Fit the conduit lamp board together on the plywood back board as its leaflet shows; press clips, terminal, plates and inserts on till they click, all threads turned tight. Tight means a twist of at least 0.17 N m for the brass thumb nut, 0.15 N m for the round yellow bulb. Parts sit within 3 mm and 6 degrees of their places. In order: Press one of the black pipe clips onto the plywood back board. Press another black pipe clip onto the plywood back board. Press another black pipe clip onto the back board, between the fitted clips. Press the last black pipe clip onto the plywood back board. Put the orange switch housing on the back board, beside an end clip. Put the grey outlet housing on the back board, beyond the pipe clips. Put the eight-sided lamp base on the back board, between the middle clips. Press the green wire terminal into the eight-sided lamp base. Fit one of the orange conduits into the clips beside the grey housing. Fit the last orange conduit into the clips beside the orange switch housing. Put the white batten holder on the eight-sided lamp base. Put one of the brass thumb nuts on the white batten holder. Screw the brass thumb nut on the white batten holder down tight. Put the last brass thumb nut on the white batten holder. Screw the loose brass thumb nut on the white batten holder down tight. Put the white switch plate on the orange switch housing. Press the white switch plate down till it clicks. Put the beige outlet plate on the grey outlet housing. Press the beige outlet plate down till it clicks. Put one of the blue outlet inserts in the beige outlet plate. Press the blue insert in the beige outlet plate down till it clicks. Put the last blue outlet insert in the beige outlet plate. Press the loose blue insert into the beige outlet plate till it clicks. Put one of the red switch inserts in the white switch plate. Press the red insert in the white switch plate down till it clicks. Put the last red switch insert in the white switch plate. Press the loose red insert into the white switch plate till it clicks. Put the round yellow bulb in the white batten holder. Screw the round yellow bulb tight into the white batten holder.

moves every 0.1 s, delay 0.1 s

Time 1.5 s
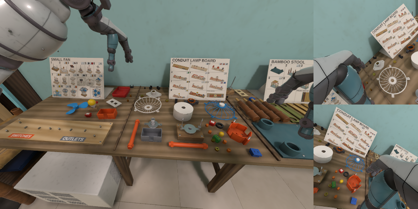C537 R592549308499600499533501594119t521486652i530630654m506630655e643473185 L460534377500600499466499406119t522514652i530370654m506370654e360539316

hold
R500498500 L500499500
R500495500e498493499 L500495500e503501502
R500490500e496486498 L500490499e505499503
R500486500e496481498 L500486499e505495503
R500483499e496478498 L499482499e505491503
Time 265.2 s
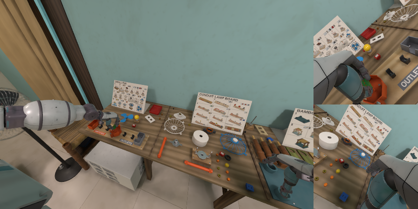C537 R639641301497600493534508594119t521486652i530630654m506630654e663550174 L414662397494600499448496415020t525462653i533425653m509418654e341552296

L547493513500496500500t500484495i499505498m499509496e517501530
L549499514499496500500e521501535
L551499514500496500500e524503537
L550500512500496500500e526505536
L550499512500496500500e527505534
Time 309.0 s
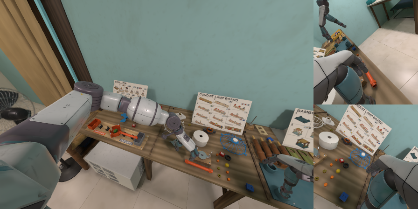C537 R639641300497600493534508594119t521486652i530630654m506630654e663550174 L544666341500600502412500548076t521491653i534394655m509394655e420566357

L499516501498490500500
L500513500499495500500
L500506500
hold
hold
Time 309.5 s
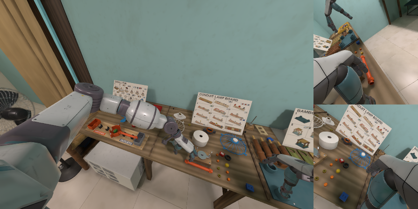C537 R639641300497600493534508594119t521486652i530630654m506630654e663550174 L544671341500600499408500539076t521491653i534394655m509394655e420567356

hold
L500510498
L500520496
L500521496
L500514499e504505500
L500508500
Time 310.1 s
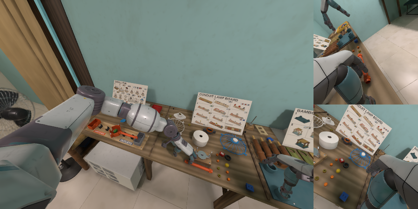C537 R639641300497600493534508594119t521486652i530630654m506630654e663550174 L544678339500600499408500539076t521491653i534394655m509394655e421571356

hold
hold
hold
L497502501m501499500
L494501502
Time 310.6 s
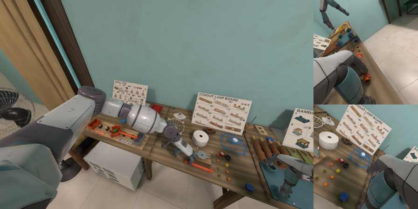C537 R639641300497600493534508594119t521486652i530630654m506630654e663550174 L544679340501600499408501539076t521491653i534394655m508394655e421572356

L489501504i499500500m501499500
L485501506i499501499m501500499
L482501508
L482501508i499502500
L482501508i499502500
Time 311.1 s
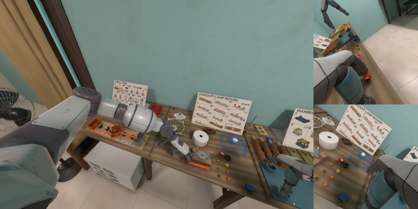C537 R639641300497600493534508594119t521486652i530630654m506630654e663550174 L537679343501600499408501539077t521491653i534393654m509394654e413572354

L482501508e486495496
L481501508e486495497
L482501508501500501500i499503501
L482501507m500500501
L482501508
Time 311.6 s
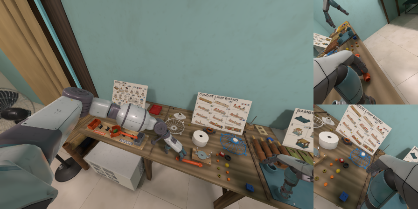C537 R639641300497600493534508594119t521486652i530630654m506630654e663549174 L527679346501600500408501539077t521491653i533393655m509393654e405571351

L488500505
L494498503
hold
Li500500499
Li501499500
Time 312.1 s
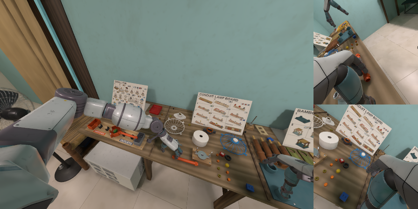C537 R639641300497600493534508594119t521486652i530630654m506630654e663549174 L523678348500600500408500539076t521491653i533395655m509394655e402570350

Li501498500
L500498500t500499500i501502500m500502500
L500489500t500495500i500506500m500505500
L500479500500502500500t500492500i500510500m500509500
L500477500500508500500t500490500i500511500m500510500e500490501
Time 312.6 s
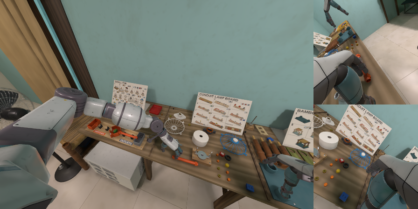C537 R639641300497600493534508594119t521486652i530630654m506630654e663549174 L523675348500600500408500539070t521488653i534398655m509397655e401568349

L501481499500514500500t500489500i500511500m500511500e506494503
L503482499500518500500t500490500i500511500m500511500e510497505
L505484497499519501500t500491500i500506500m500506500
L508484498499519501500t500497500i500504500m500505500
L511485497500519501500t500497500m500503500
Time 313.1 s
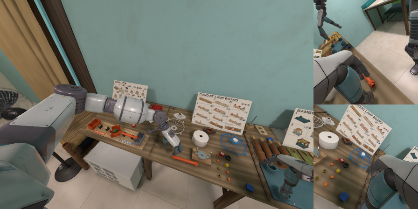C537 R639641300497600493534508594119t521486652i530630654m506630654e663549174 L525664347500600500423500564040t522473654i534414655m509412655e406566352

L514488495500519501500t500500499m500501500
L516491494500519501500t500492499i499504499m500504499e530498509
L517494493499519501500t500499500i500500499m500501500e533499509
L518496494500519501500t500498500i500501500m500502500e534501508
L518499493500519501500i500498500m500499500e535503508
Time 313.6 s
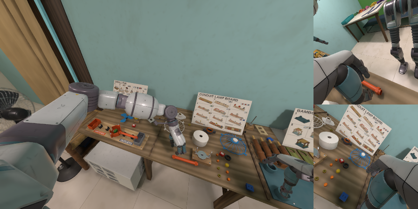C537 R639641301497600493534508594119t521486652i530630654m506630654e663550174 L533659345500600500451500587032t522469653i533416654m509416654e422567357

L518499493500519500500e535502507
L518500493500519500500i500499500e536502505
L518502493500519501500e537503504
L517505494500519501500e537504502
L516509494500518501500e535506501
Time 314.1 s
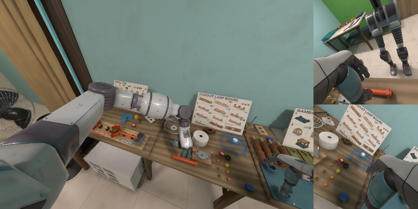C537 R639641300497600493534508594119t521486652i530630654m506630654e663550174 L542659341500600499486501599033t522469653i533415654m509415654e441568359

L514511495501518500500e533505500
L511515496501519500500e532507499
L507516497501519500500e529507498
L504517498501517501500e525507497
L502517500501512501500e518507497
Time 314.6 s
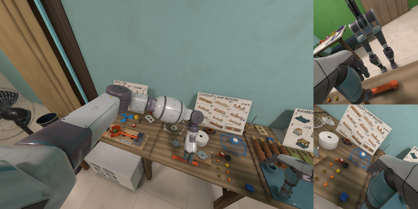C537 R639641300497600493534508594119t521486652i530630654m506630654e663550174 L548666339500600500522500598033t522469653i533415654m509415654e457572358

L501516500500508500500e511507497
L499510500
hold
hold
hold
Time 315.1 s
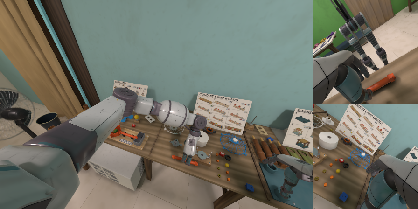C537 R639641300497600493534508594119t521486652i530630654m506630654e663550174 L548672339500600500531500595033t522469653i533415654m509415654e460574357

L501509501
L501518502
L500520501
L500516501
L500515500e505506497
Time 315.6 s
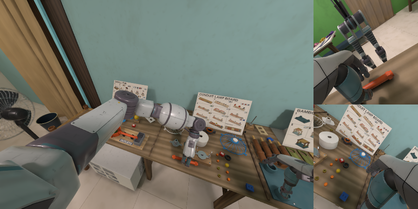C537 R639641300497600493534508594119t521486652i530630654m506630654e663550174 L548679339500600500531500595033t522469653i533415654m509415654e461579356

L500515500e505505498
L500508500
hold
L500501500
hold
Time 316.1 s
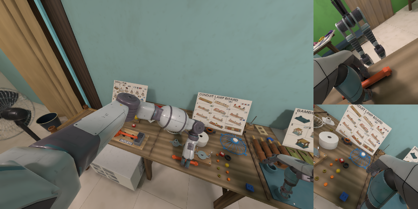C537 R639641300497600493534508594119t521486652i530630654m506630654e663550174 L548683340500600500531500595034t522469653i534415654m509415654e463581356

Li500501500m500501500
Lt500496500i500504500m500505500
hold
Li500504500m500505500
Lt499497500i500504500m500505500
Lt499497500i500504500m500505500
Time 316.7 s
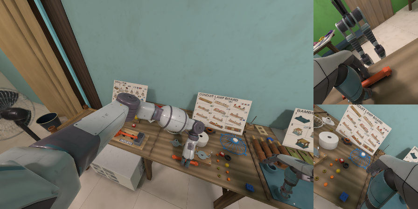C537 R639641300497600493534508594119t521486652i530630654m506630654e663550174 L548683339500600500531500595025t522466653i534419655m509421654e463581356

Lt500497500i500505500m500505500
Lt500496500i500505500m500505500
Lt500496500i500505500m500502500
Lt500501500i500505500m500500499
Li500505500
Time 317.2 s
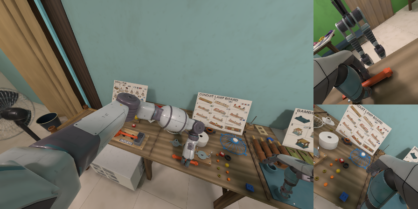C537 R639641300497600493534508594119t521486652i530630654m506630654e663550174 L548683339500600500531500595018t521463653i534425655m509425655e463581356

Lt500496499i500501499m500503499
Lt501489498i499503499m499505499
Lt502483496i499505498m499507498
L500499501t502483496i499506498m499508497
L500489500i499507498
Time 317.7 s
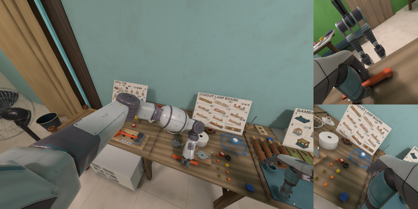C537 R639641300497600493534508594119t521486652i530630654m506630654e663550174 L548683339500600500531500595015t521461653i534426655m509426654e463581356

L500477500
L500464501e493479506
L500456500m500509497e493474507
L500450500e492472507
L500449499e492473506
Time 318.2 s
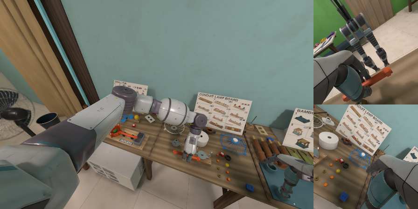C537 R639641300497600493534508594119t521486652i530630654m506630654e663550174 L548663340500600500531499595015t522461653i534426655m510426655e458569359

L500448499e493473505
L500450500e494474504
L500461500e496480503
L500473500e498486502
L500486500
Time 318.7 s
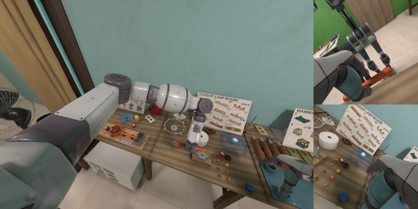C537 R639641300497600493534508594119t521486652i530630654m506630654e663550174 L548640340500600500531500595015t522462653i534426655m510426655e455557361

hold
hold
hold
hold
B505496500
B513490500
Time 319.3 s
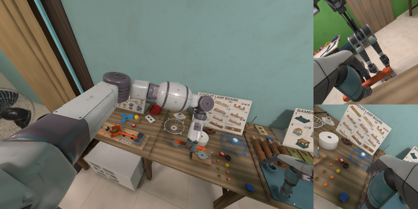C537 R639641300497600493534508594119t521486652i530630654m506630654e664550174 L548638340500600500531500595015t522462653i534426655m510426655e456556361

B521483500
B529477500
B536472500
L503501502t500485496m499509496 B541469500
B543467500
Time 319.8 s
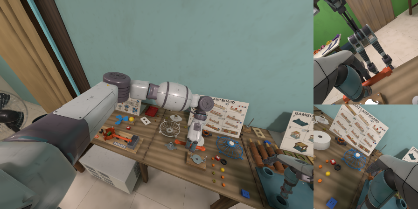C537 R639641300497600493534508594119t521486652i530630654m506630654e666550176 L548639340500600500531500595015t522462653i534426655m510426655e457556363

B543467500
B541468499
B538470499
B533474500
B527480500
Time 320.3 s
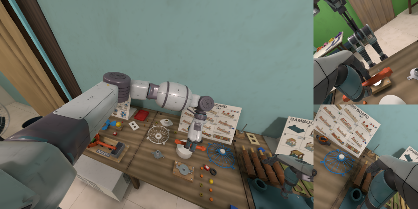C537 R639641300497600493534508594119t521486652i530630654m506630654e664550175 L548639339500600500531500595015t522462653i534427655m510427655e456556362

B519486500
B510493500
hold
hold
hold
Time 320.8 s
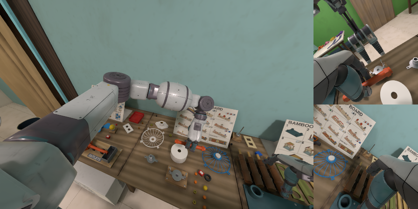C537 R639641300497600492534508594119t521486652i530630654m506630654e662550173 L548639339500600500531501595015t522462653i534427655m510427655e454556360

hold
hold
hold
hold
hold
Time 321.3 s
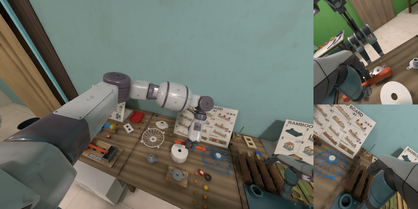C537 R639641300497600493534508594119t521486652i530630654m506630654e663550174 L548639339500600500531500595015t522462653i534427655m510427655e454556361

hold
hold
L489501502500495500500
L477502505500490500500
L464503507500486500500e454499500
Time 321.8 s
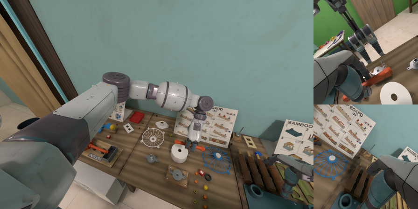C537 R639641300497600493534508594119t521486652i530630654m506630654e663550174 L545639340500600500526500596015t522462653i534427655m510427655e447557361

L456503508500483500500e445498497
L453504509500481500500e439499493
L454504508499481500500e439500490
L455505508499481500500e440499487
L455504509499481500500e441499484
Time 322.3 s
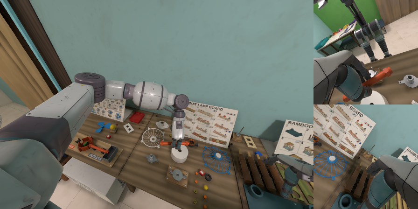C537 R639641300497600493534508594119t521486652i530630654m506630654e663550174 L524641344500600500497500600015t522462653i534427655m510427655e423556359

L454503509500482500500e442498480
L453504508500482500500e444499477
L454504509500481500500e446498474
L454505509499481500500e448498472
L454504508499482500500e450497469
